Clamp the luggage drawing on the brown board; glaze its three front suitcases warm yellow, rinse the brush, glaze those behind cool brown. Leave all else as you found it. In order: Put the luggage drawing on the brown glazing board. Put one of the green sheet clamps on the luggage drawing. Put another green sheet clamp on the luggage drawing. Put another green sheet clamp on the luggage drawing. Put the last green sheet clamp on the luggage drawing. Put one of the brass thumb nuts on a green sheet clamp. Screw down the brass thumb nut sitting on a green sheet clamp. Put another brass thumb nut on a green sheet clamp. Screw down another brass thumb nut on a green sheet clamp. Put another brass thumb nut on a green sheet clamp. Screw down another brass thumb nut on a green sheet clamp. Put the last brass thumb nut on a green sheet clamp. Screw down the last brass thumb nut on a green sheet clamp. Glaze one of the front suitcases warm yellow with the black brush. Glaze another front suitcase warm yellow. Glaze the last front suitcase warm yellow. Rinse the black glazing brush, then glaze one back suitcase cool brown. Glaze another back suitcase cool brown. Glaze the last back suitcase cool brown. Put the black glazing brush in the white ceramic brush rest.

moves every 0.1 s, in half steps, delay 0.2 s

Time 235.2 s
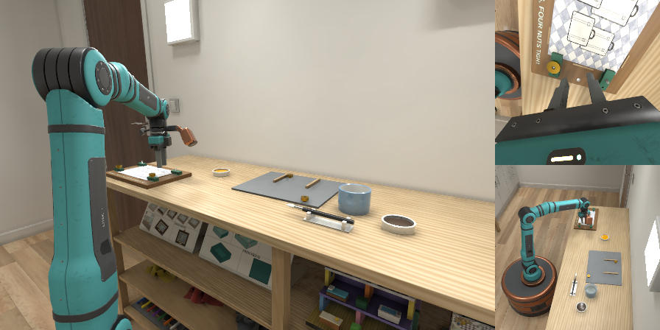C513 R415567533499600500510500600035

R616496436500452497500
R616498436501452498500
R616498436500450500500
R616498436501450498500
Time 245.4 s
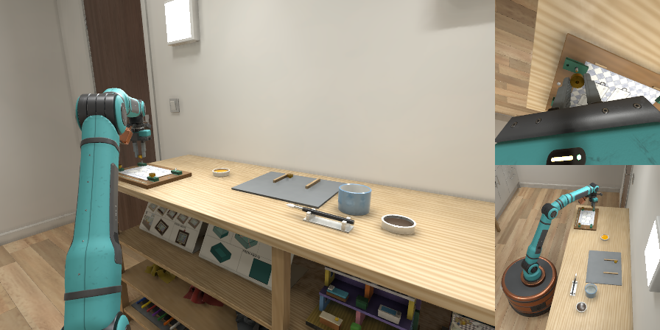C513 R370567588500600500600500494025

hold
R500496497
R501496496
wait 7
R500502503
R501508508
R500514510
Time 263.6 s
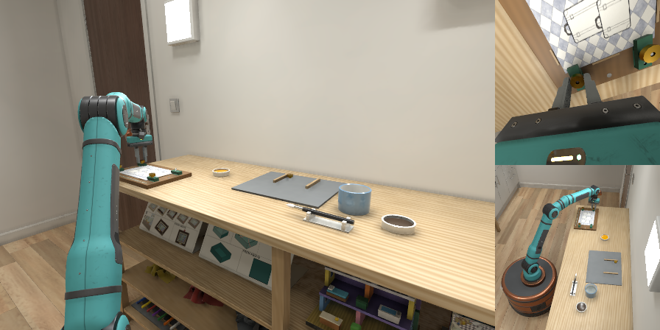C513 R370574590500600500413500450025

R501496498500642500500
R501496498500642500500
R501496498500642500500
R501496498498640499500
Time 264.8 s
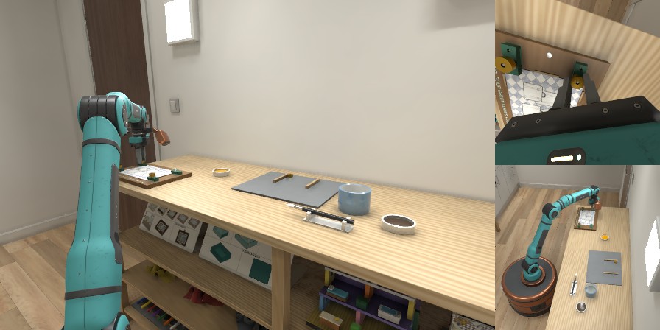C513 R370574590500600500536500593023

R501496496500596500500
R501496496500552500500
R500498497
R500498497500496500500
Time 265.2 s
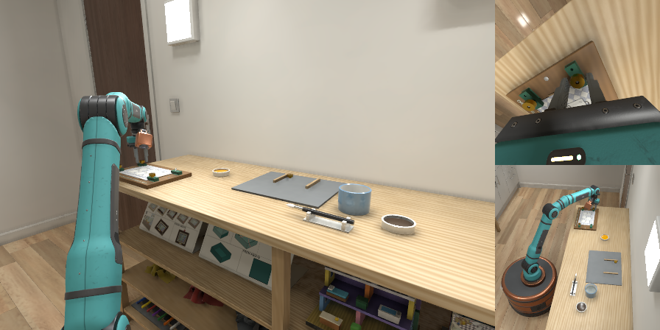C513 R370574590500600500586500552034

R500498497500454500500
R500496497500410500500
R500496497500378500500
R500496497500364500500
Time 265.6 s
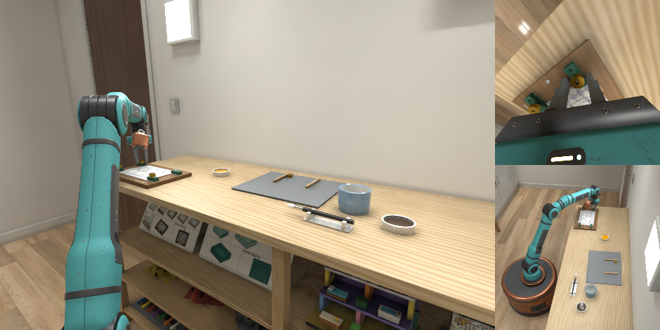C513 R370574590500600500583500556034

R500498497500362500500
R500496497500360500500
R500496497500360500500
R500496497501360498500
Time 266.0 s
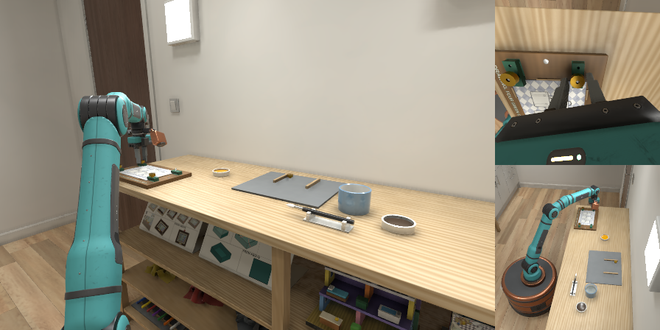C513 R370574590500600500520500598034

R500496497501360498500
R498496499502360501500
R498496499502360501500
R500498497502360501500
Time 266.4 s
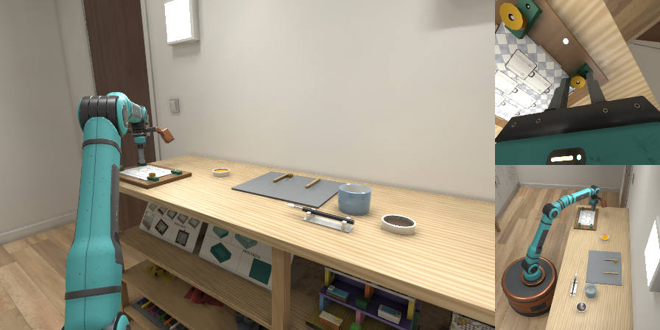C513 R370574590500600500442501581034

R500498497502362501500
R500496497500362500500
R500496497500362500500
R500496497500360500500
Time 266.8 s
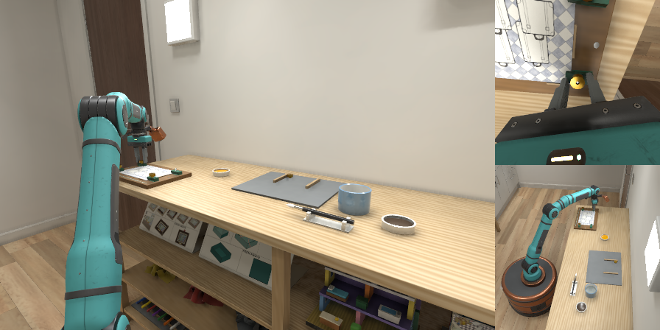C513 R370574590500600500403500524034

R500496497502360501500
R501496498502368501500
R501496498500406500500
R500496497500450500500
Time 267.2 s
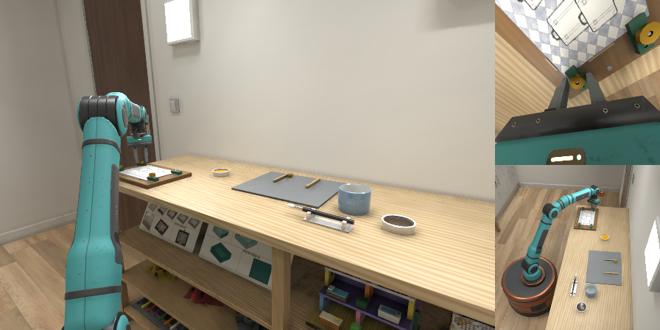C513 R370574590500600500422500438034

R500498497
R500498497499496502467
hold
hold
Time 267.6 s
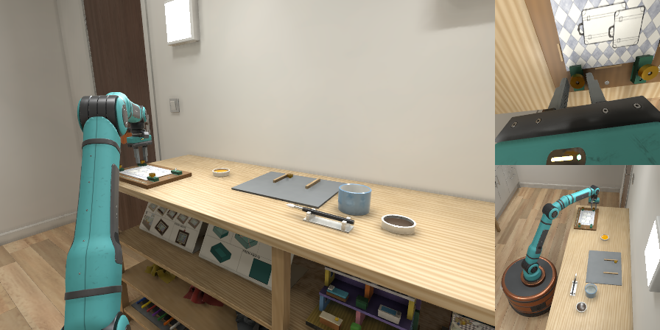C513 R370574590500600500445501416033

hold
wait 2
R500496497500546500500
R500496497500592500500
R500496497500628500500
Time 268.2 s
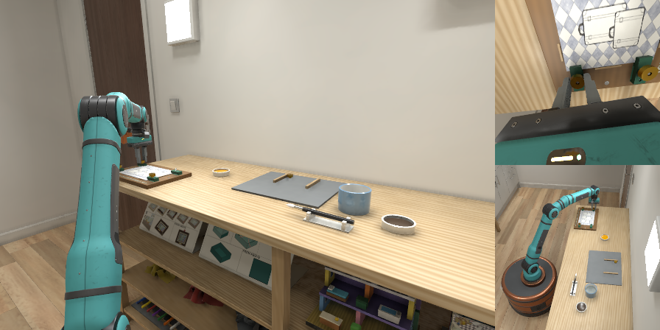C513 R370574590500600500445500417025

R500496497500638500500
R500496497501640498500
R500496497501640498500
R500496497501640498500
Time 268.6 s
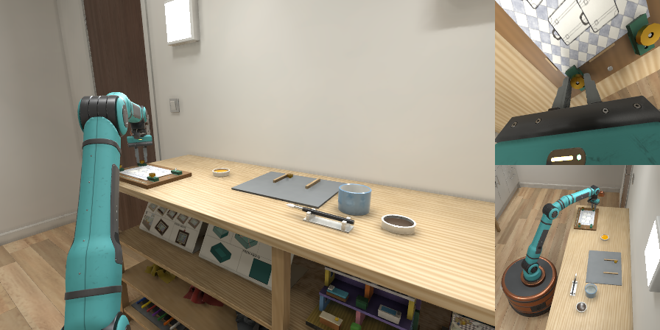C513 R370574590500600500404500472025

R500496497501640498500
R500496497498642499500
R500496497498642499500
R500496497498642499500
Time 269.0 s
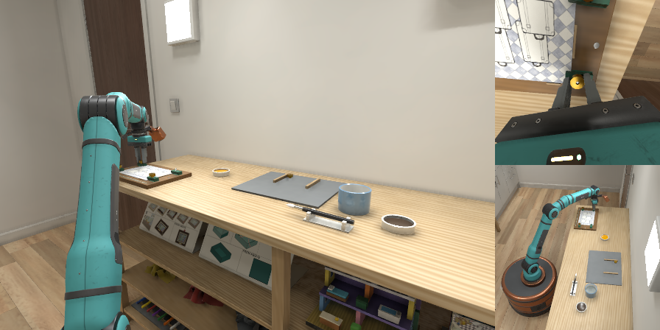C513 R370574590500600500409499542025

R501496498498640499500
R502496497498640499500
R502496497498640499500
R501496496500642500500
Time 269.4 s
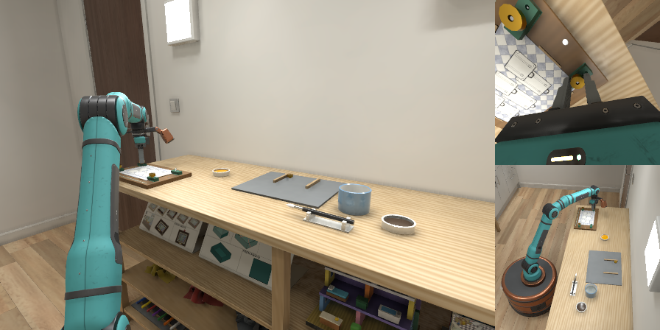C513 R370574590500600500469500595025

R498496496500640500500
R500496497500642500500
R500496497500634500500
R500496497500598500500
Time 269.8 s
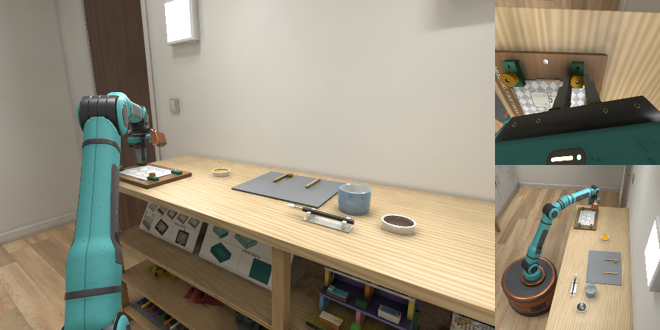C513 R370574590500600500557500582024

hold
hold
hold
hold
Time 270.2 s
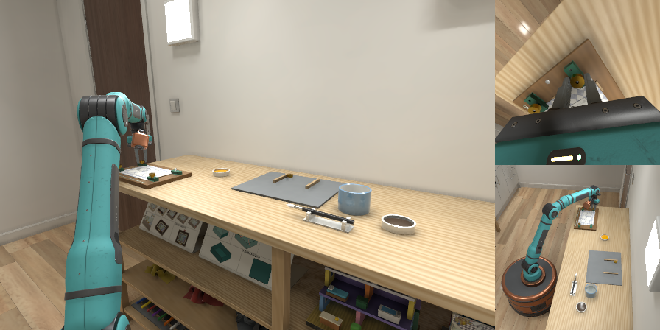C513 R370574590500600500590500543025

R500496497500502500500
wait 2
R500496497500502500510
R500496497500502500509
hold
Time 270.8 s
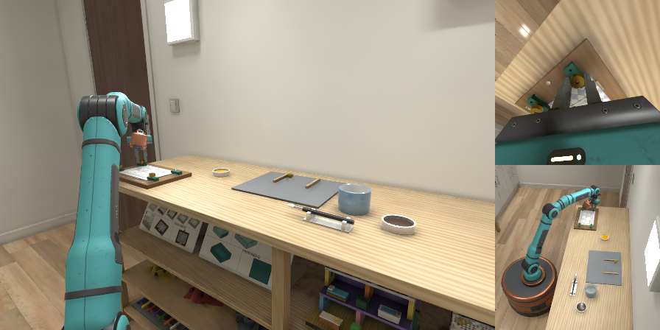C513 R370574590500600500590500543026

hold
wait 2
R500484497
R502472497500498500500
R512460494500492500500
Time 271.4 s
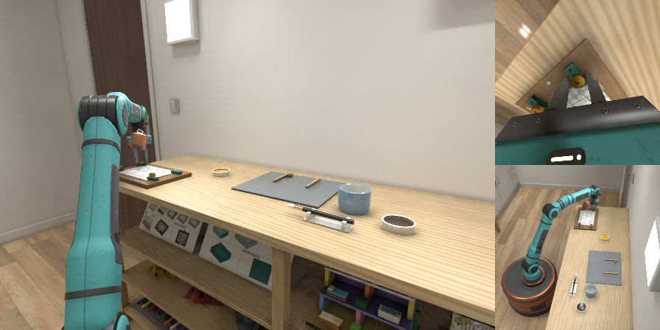C513 R370574590500600500591500542034

R527458488500484500500
R548466482500472500500
R565478475500460500500
R577490474500454500500
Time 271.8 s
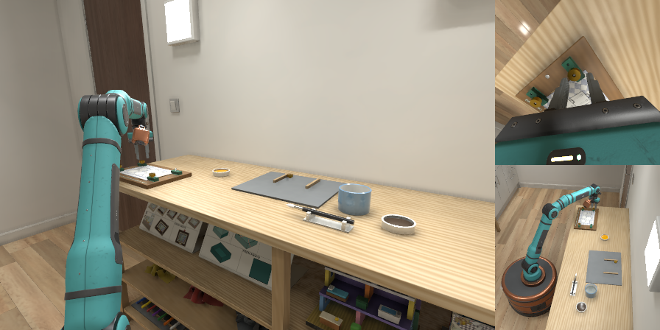C513 R374568589500600500587500549034

R581494472500452500500
R582494470500452500500
R582494470500450500500
R582494470501450498500
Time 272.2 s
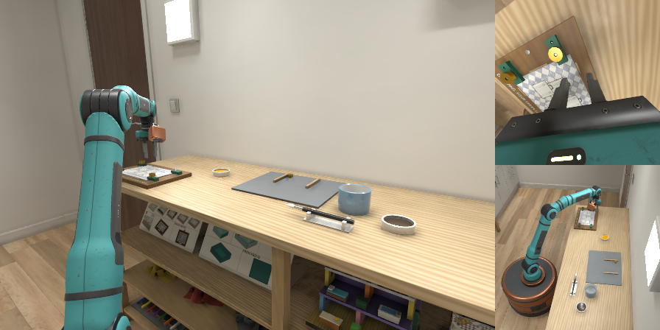C513 R387567585500600500571500571034

R582496470501452498500
R582498470501452498500
R582496470500452500500
R582496470500452500500
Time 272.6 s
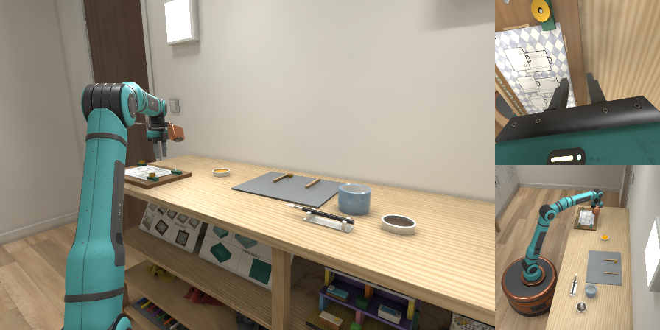C513 R401567580500600500548500588034

R582496470500452500500
R582496470501452498500
R582496470501452498500
R581498472501452498500
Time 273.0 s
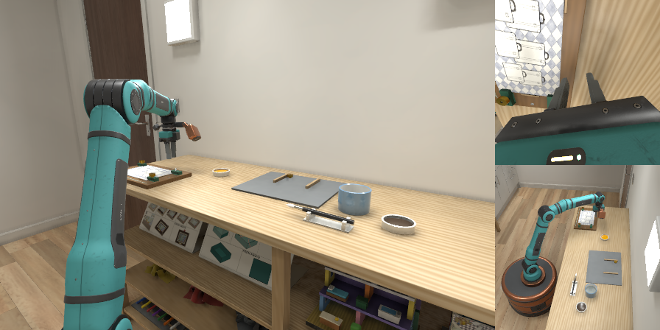C513 R415567575499600500521500598034

R582498470500450500500
R582496470500450500500
R582498470500452500500
R582496470501452498500
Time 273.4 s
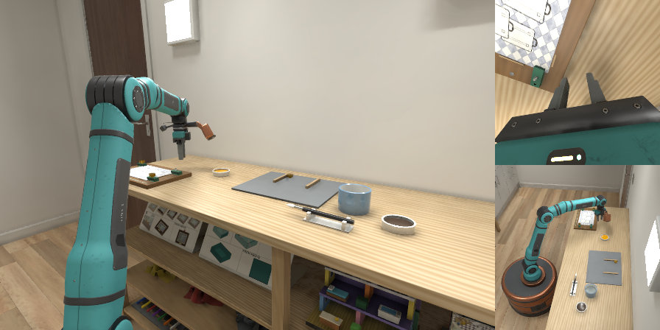C513 R428567571499600500492500600034

R582498470501452498500
R582496470501452498500
R582498470500452500500
R582496470500452500500
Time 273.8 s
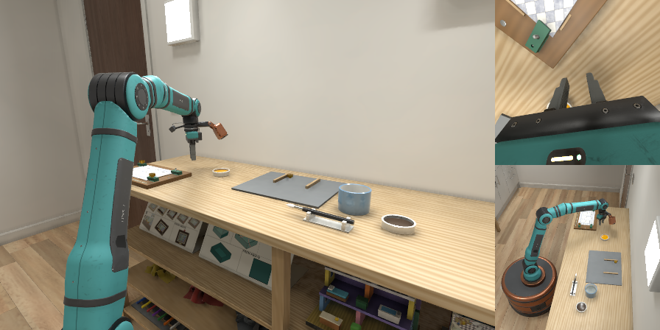C513 R442567566500600500464500593034

R582496470501450498500
R581496472501450498500
R582498470501452498500
R581498472500452500500
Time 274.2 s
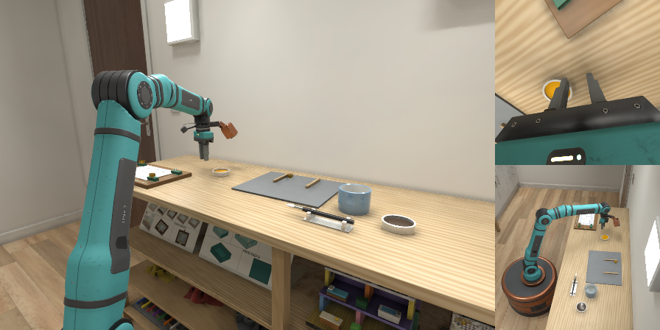C513 R454567562500600500442500581034

R582498470500452500500
R582496470500452500500
R582498470501452498500
R582498470501452498500
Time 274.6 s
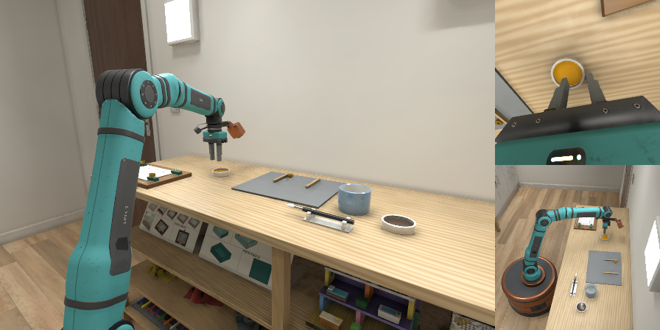C513 R470567557499600500419500559034

R582498470501450498500
R582496470500450500500
R582496470500450500500
R582498470500452500500
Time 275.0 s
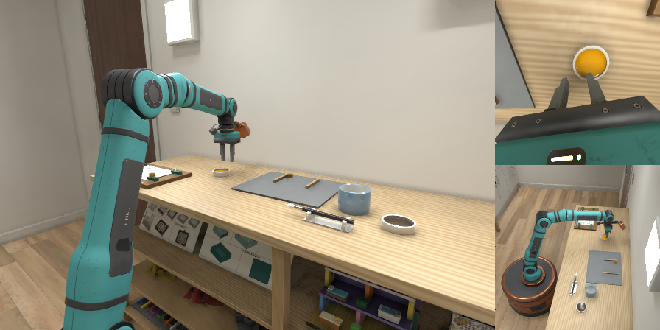C513 R484567553500600500406500533034

R582500470500452500500
R582500470500452500500
R582500470500452500500
R582500470500452500500
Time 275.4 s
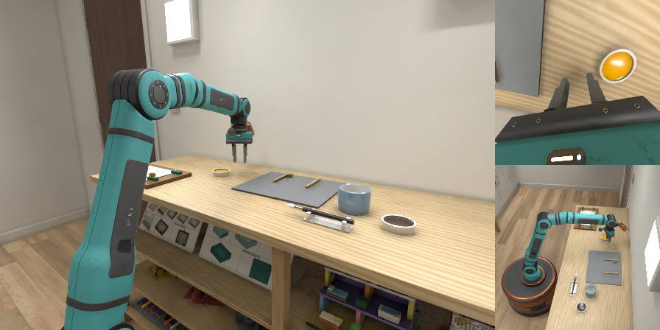C513 R497567548499600500400499505034

R581500472501452498500
R582500470501450498500
R581500472501450498500
R582502470498450499500
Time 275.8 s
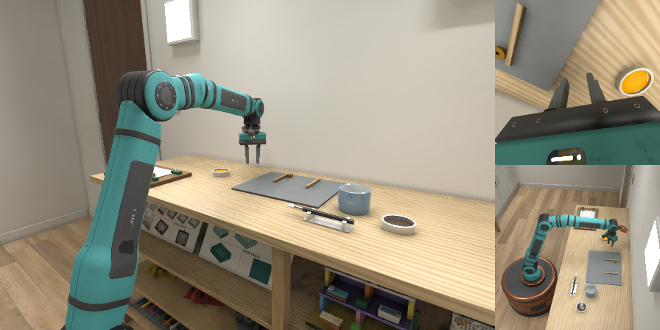C513 R509568544499600500402500481034

R582504470498452499500
R582504470500452500500
R582504470500452500500
R582502470500452500500
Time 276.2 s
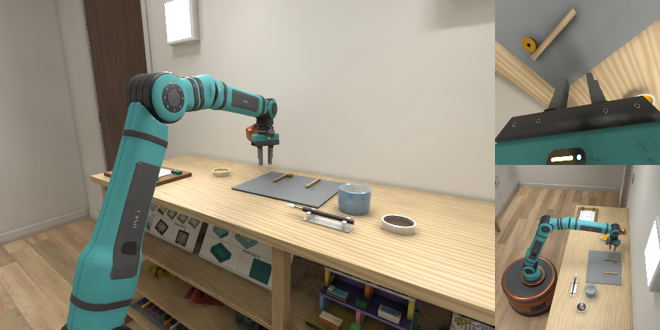C513 R525569539500600500413500450034

R582504470500452500500
R581504472500452500500
R578506472500454500500
R559512477500464500500
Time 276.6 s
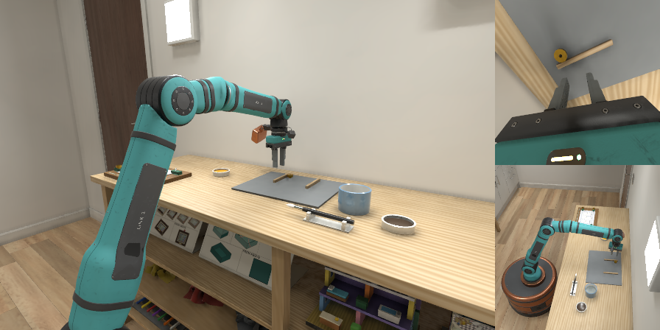C513 R537570535500600500428500430034

R538516484500478500500
R516514492498490499500
R507506495
hold
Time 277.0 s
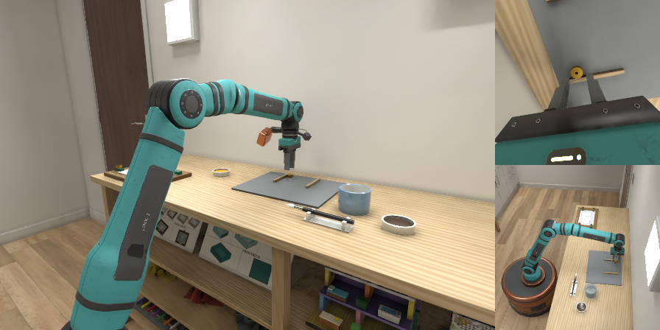C513 R547573532499600500444500417034

hold
R500504497
R500512497
R501524498
R501530498
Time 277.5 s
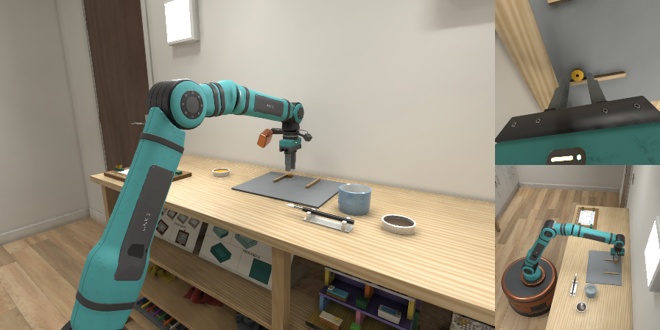C513 R547573532500600499444500417034

R498530499
R498524499
hold
R500504497
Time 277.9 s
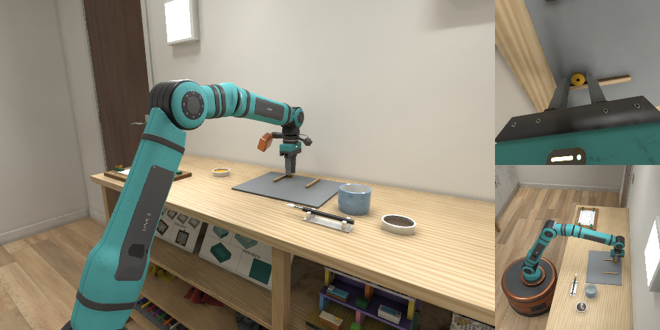C513 R547579532500600499444499417034

hold
R500498497503500500466
hold
hold
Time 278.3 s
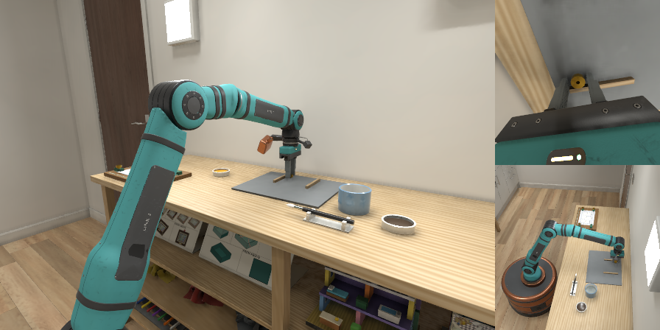C513 R547580532500600499444500417032

hold
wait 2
R500486497
R495476496500498500500
R481464498500492500500
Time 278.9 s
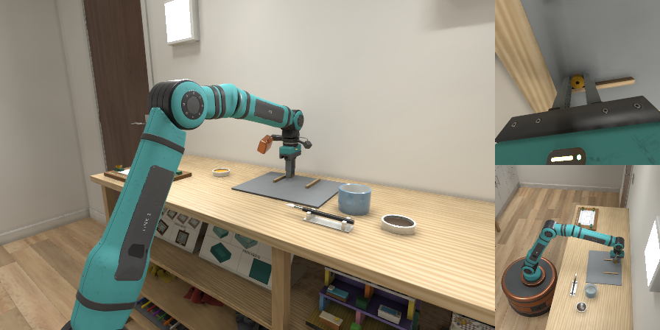C513 R547580532500600500444500417024

R460462502500484500500
R434466506500472500500
R411474509500462500500
R396478509500456500500
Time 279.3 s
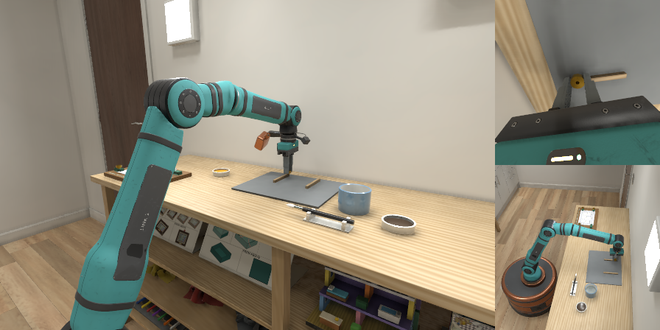C513 R543575532500600500449500414024

R390480510500454500500
R390482510499454502500
R390484510499454502500
R390484510499454502500
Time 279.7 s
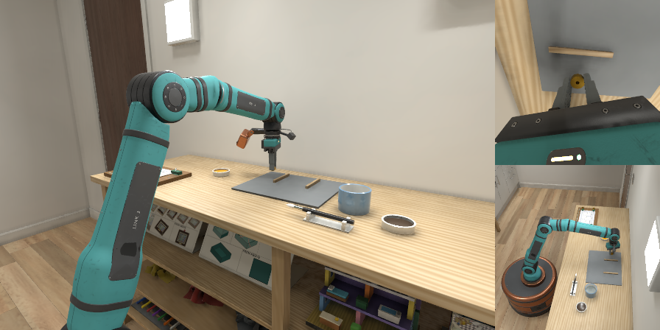C513 R524572535501600500475500403024

R387484510502452501500
R387484510502452501500
R389486509502452501500
R390486510499454502500
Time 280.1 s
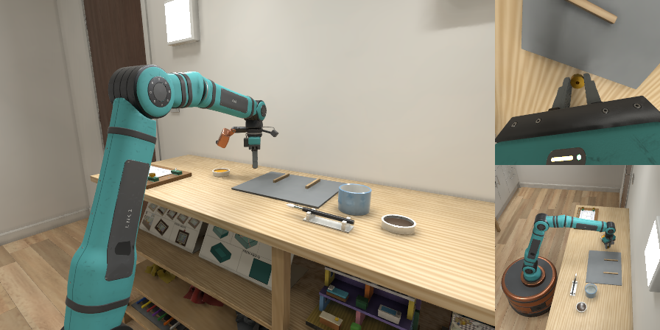C513 R505570537500600500502500400024

R390486510499454502500
R390486510499454502500
R389486509500452500500
R389484509502452501500
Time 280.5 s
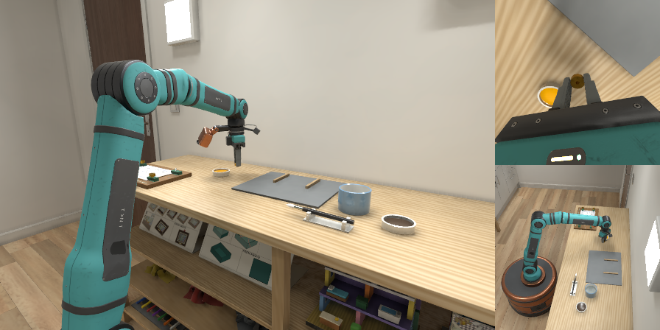C513 R489568539500600500526500403024

R387486510502452501500
R389488512502454501500
R390488510500454500500
R390488510500454500500
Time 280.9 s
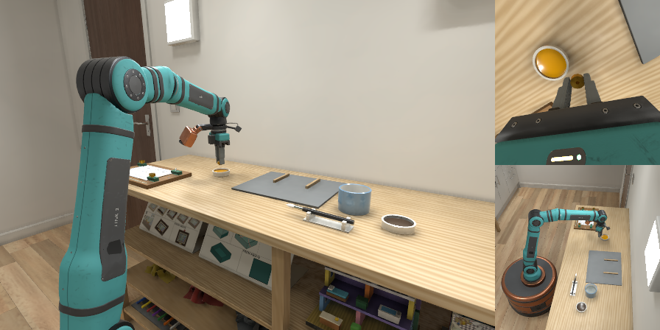C513 R468566541500600500555500416024

R389490509499454502500
R389492509499452502500
R389494509499452502500
R389494509502452501500
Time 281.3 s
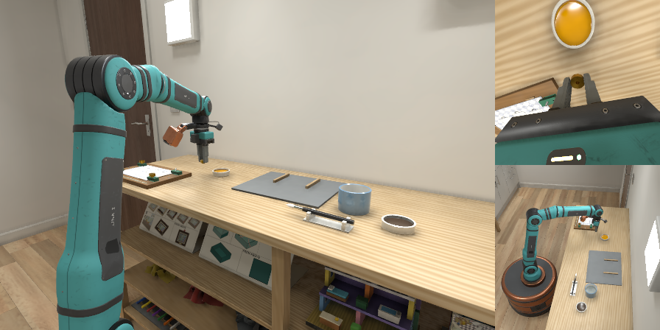C513 R450565543500600500575499434024

R390494510502454501500
R396496509502456501500
R406500510500460500500
R429508505500470500500
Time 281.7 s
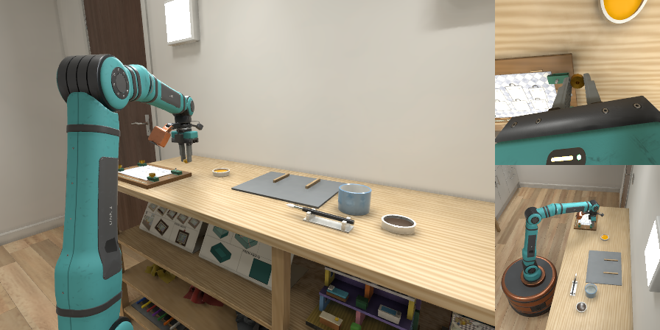C513 R432565545500600500590500457024

R456514501500482500500
hold
R494504498
hold
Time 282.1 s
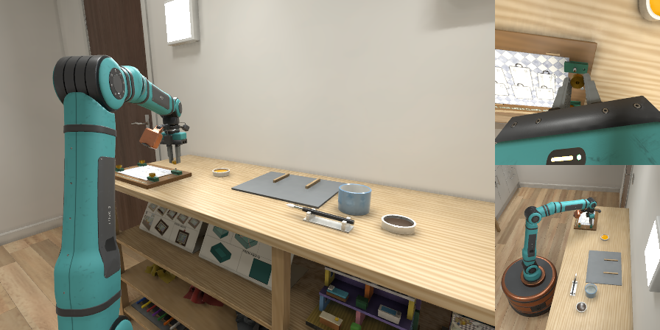C513 R422567546501600500595499470024

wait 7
R500502503
R502506507
R503510510
R503512510
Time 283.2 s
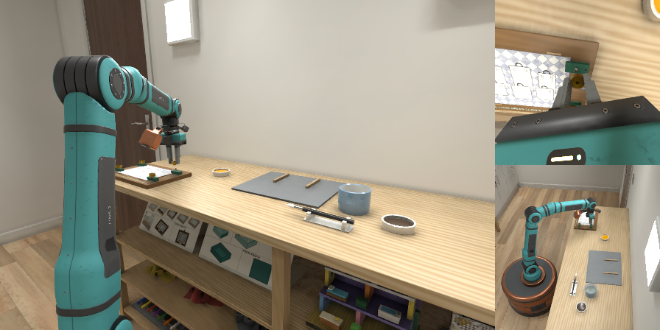C513 R422567547500600500595500470024

R501510506
R500510503
R501506498
R500506497
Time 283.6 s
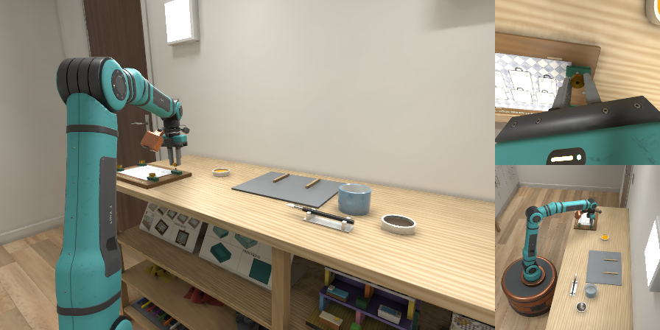C513 R423570549500600500595500470024

R500504497
hold
R500500497
hold
